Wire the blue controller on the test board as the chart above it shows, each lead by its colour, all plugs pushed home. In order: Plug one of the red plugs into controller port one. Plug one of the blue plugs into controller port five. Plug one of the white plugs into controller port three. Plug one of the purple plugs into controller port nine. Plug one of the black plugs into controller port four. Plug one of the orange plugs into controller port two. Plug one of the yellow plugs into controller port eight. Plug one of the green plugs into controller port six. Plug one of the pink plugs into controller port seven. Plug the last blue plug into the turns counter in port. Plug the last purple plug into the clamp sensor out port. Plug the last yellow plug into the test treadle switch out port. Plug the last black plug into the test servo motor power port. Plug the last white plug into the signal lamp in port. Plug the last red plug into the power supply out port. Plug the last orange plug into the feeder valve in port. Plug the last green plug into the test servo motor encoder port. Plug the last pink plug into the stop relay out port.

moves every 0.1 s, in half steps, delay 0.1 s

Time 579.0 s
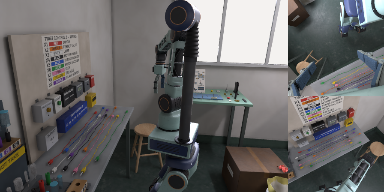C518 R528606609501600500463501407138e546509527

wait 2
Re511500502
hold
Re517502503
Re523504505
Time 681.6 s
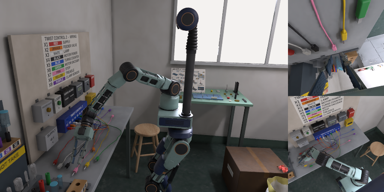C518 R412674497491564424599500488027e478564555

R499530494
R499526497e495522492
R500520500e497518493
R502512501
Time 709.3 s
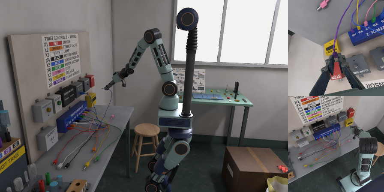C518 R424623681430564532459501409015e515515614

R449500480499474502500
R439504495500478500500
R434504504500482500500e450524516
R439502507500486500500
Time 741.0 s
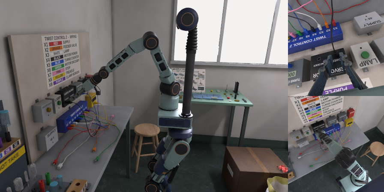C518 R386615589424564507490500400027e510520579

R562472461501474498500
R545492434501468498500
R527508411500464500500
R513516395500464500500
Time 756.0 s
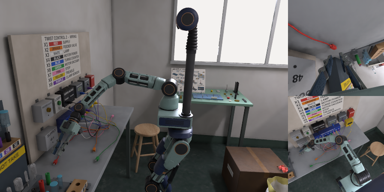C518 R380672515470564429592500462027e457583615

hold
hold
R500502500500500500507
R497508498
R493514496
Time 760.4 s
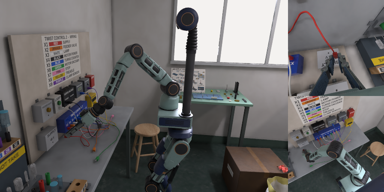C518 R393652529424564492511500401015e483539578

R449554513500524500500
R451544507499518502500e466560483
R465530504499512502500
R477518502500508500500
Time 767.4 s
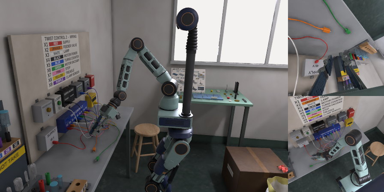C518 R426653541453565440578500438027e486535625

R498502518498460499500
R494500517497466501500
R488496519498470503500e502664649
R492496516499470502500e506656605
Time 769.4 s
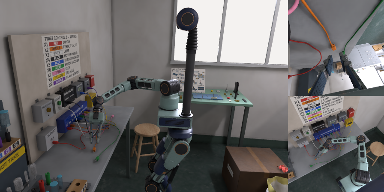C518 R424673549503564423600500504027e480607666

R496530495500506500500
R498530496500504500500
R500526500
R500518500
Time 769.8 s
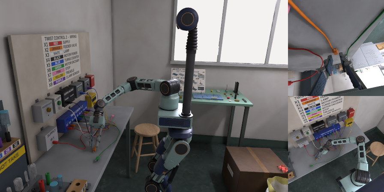C518 R424680548500564423600500499027e480610665

R499508502e503510502
R500504500
hold
R500500500500500500473
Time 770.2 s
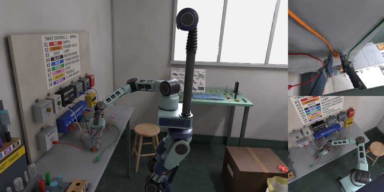C518 R424682548499564423600500499027e480612665

R500500500
hold
hold
hold
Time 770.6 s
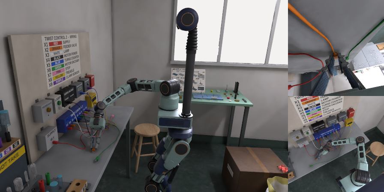C518 R424682548499564423600500499015e480612665

hold
hold
hold
R494488501500504500500
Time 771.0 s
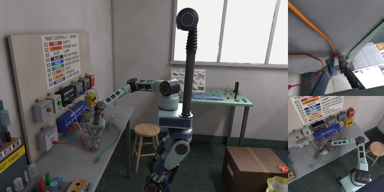C518 R424682548499564423600500499015e480612665

R490472501500506500500
R483452501500512500500
R476438501500518500500
R478432498500524500500
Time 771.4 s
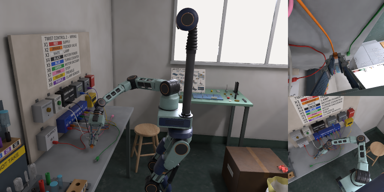C518 R421674548494564423600500492015e480606666

R483434494500530500500
R485438493500534500500
R488438493500536500500
R491444492500534500500
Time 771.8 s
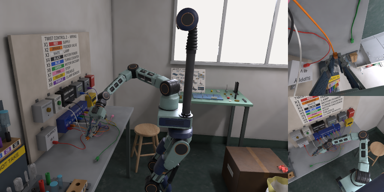C518 R417659547476564427595500469015e480584665

R492444490500534500500
R492446490501534498500
R489442491503536499500
R486438492502536501500
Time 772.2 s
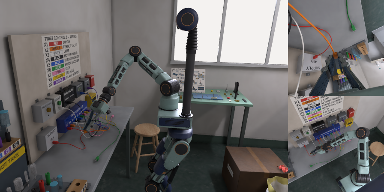C518 R415647545458564435584499445015e484548646

R486436492502538501500
R487440490502538501500
R485446486502538501500
R481454481500538500500
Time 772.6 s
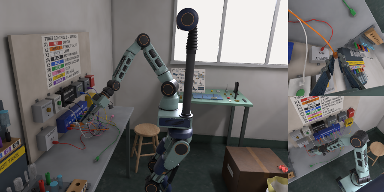C518 R412634542442564450565500424015e497524617

R477466476500534500500
R476476474502532501500e530488410
R476484474503530499500e524496416
R476488474503530499500e523504413
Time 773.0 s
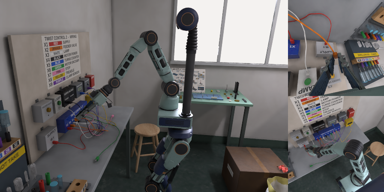C518 R406626537430564468541500409015e508518591

R478488470500528500500e525510414
R481490474500526500500e523512420
R481490477502524501500e523516425
R474490477502524501500e513522433
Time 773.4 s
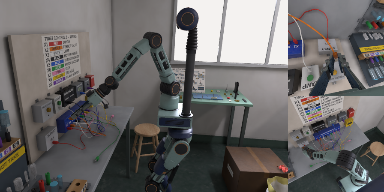C518 R402623532425564482524500403015e512519577

R467488477500526500500e495524450
R459494486500526500500e473524472
R445500497500524500500e458530481
R436504505498522499500
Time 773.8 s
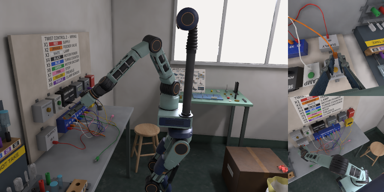C518 R394621529423564497504501400015e511524567

R437504506498520499500
R444502508499516502500
R457502504499510502500
R476500501499506502500
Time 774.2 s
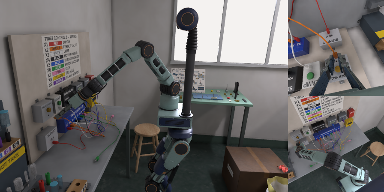C518 R380622530424564508490500401015e499533564

R490498501
hold
hold
R495498504
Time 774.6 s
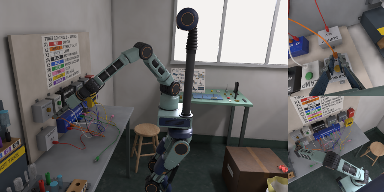C518 R379622530424564509488500401015e498534563

R489492510
R484492511
R483492508
R482496506
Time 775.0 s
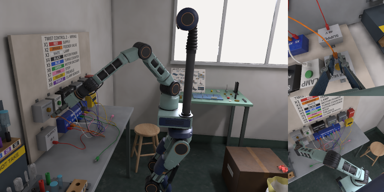C518 R376621532424564509488500401015e497534565

R482498503
R479500504
R475500503
R470502503
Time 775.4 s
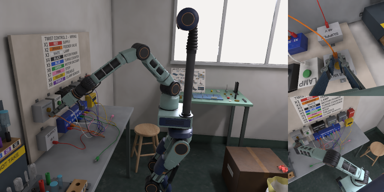C518 R373620533424565509488500401015e493536566

R469502504
R476502504
hold
hold
R490502501
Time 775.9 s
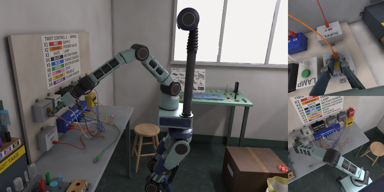C518 R372620533425565509488500401015e492537567

R502502501e515494488
R503502499e512496488
R503500499e503502495
R502500501501502498500e500502500
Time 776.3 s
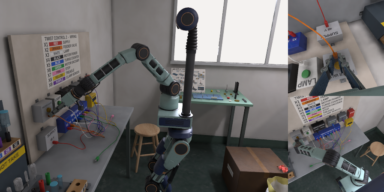C518 R372620533423564509489500401015e494536565

hold
hold
R503500499500500500512
hold
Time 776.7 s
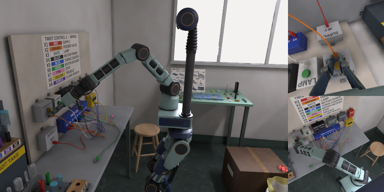C518 R372620533424564509488500401015e494536565

R503500499
hold
hold
hold
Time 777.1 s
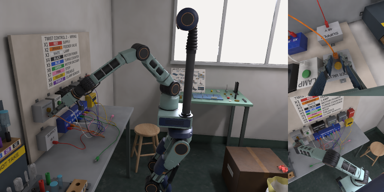C518 R373621533424564509488500401027e494536565

R508492498
R520482498
R538470495500496500500
R553462495500492500500
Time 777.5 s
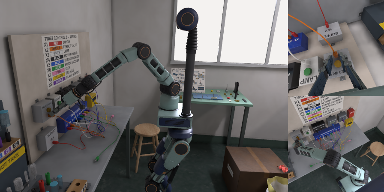C518 R376618532424564509489500401027e496534566

R561462493500484500500
R562472491500474500500
R559492492500468500500
R555512494501468498500
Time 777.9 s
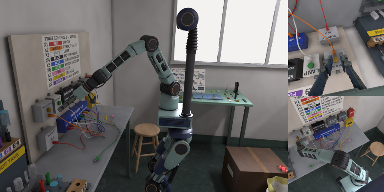C518 R389611530423564496504500400027e507524572

R541524495501474498500e527486505
R526526495500480500500e523494486
R521526496500484500500e517500480
R524532503502486497500e496498510
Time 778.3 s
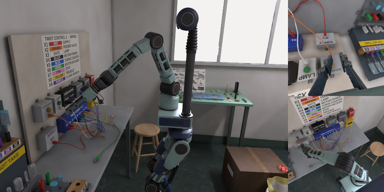C518 R397615529425564482523500403027e514520574

R525532501501486498500e473494551
R525530501500482500500e463494567
R528530496500478500500e466498563
R532534494500476500500e466502559
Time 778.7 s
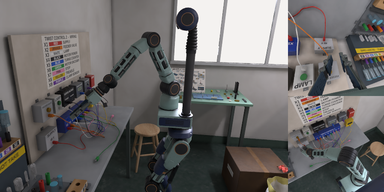C518 R403622529428564474535501406027e510519582

R540548496500470500500e456510567
R547556496498464499500e447518578
R549554493498462499500e442526582
R552556492500462500500
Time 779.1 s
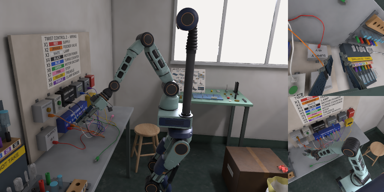C518 R412633528436564457556500417027e501521596

R549556493500462500500
R551560494498462499500
R550560495498462499500
R550560495500462500500
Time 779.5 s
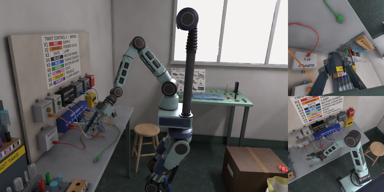C518 R424645527451564441577500436027e488529612

R547558496500462500500
R544558497498462499500
R534560498498462499500
R523560498501462498500
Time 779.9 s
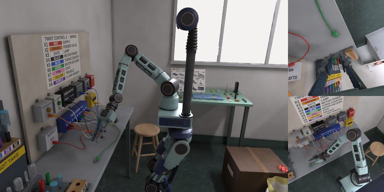C518 R434660526472564428593500463027e475551633

R511558497500466500500
R504554500498470499500
R502540501498476499500
R500522500500486500500
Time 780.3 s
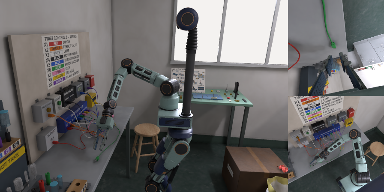C518 R436670526487564424599500483027e470571644

R501510498500494500500
hold
hold
hold
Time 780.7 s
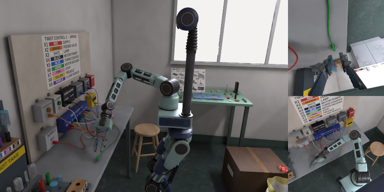C518 R436672526491564423599500488027e469580648

R499506494500502500500
R496514491500504500500
R495524485500504500500
R495528485500506500500
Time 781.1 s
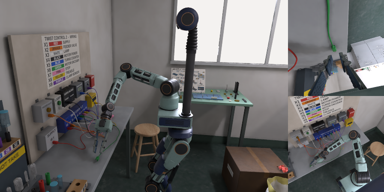C518 R435674524489564424599500486027e468580646

R496530491
R499526497
R500520500
R500514500
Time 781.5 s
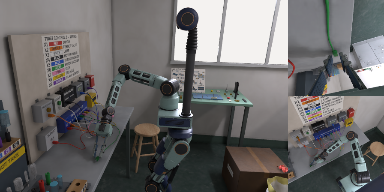C518 R435681522488563424599500484027e465583642

R500508500
hold
hold
R500500500500500500473
hold
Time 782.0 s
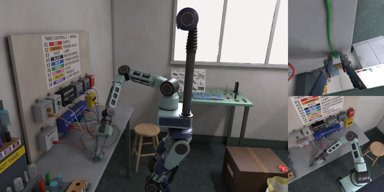C518 R435682522488564424599500484027e465583642

hold
hold
hold
hold
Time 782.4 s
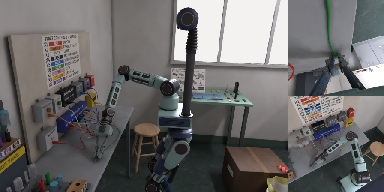C518 R435682522488564424599500484015e465584642

hold
hold
R496488500499502497500
R490472501499506494500
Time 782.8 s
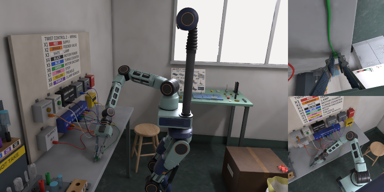C518 R435682522488564424599500484015e465584642

R482452506499510490500
R478438510498516485500
R480430518495518481500
R483430527492522479500
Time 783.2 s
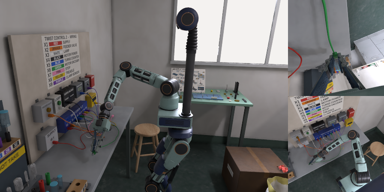C518 R430670524486564424596490474015e467577643

R488434535490524478500
R490438539490524475500
R489436540487526475500
R491436541486524477500
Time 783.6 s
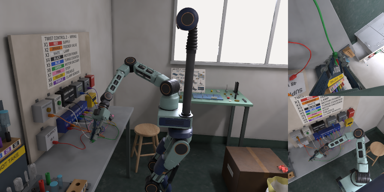C518 R427655532483561423586471458015e475569652

R491436541486524477500
R491436541484526476500
R489436540483526478500
R489440540482524480500
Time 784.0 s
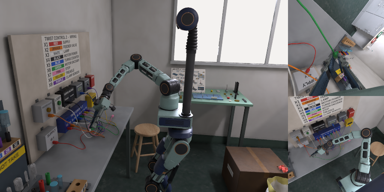C518 R425639543477555420567450446015e488564664

R488448546481524481500
R487458555481526481500
R483472565480526483500
R484484568479524485500
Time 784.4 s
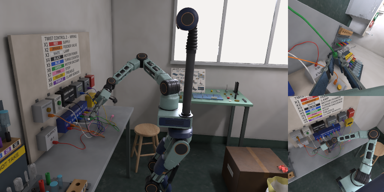C518 R423630553469549418550435442015e496564671

R481490573477526484500
R482490576476526485500
R484490572477524488500
R481490573477526488500
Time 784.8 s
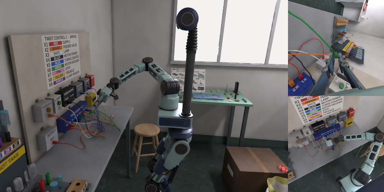C518 R419627569458539418531421447015e508572682

R482490576477526488500
R483490574476526490500
R483490574475526491500
R481490573474526493500
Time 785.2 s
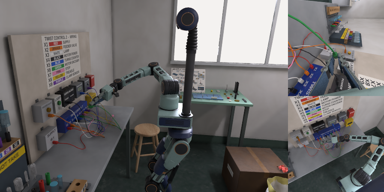C518 R415625586445528421514410459015e521583690

R480490575475526494500
R481490573474526496500
R473492563474524496500
R463496552476524497500
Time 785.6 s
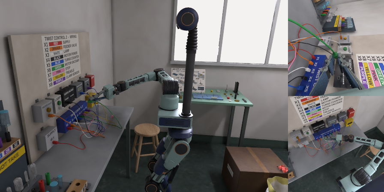C518 R410623603431516429503403476015e533595694

R448500534479522499500
R438502520480520502500
R434504511481518500500
R439504507483518501500
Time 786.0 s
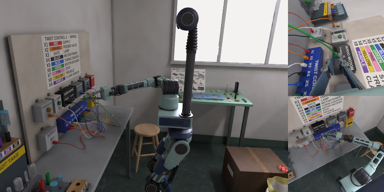C518 R396623610420505440499400493015e530613692

R455500505487514502500
R472500504492508502500
R487500502497504501500
R496500500
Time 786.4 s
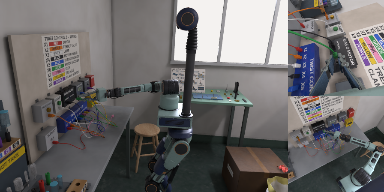C518 R389623611416500445500400500015e526620690

hold
hold
R500500500
R496502507
R489506514
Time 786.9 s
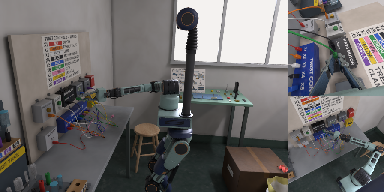C518 R389623611416500446500400500015e526621690

R485508517
R482506515
R482502510
R481500505
